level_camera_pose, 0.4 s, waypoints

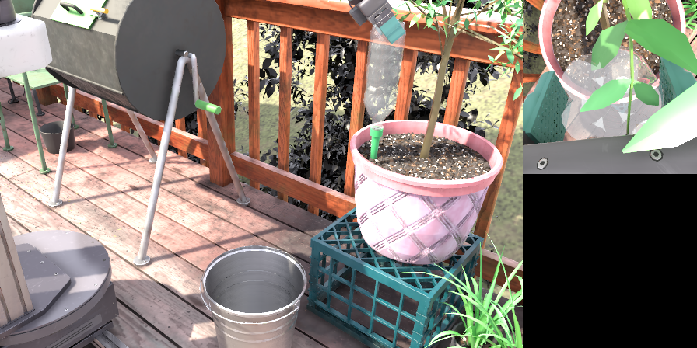R 294 253 1163, 66 75 4, 6 0 -100, 75. Camera 1135, 0 48 88, 100 0 0
R574563541566575504506500400075

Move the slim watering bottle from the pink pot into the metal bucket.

R574552541565576504506500400073
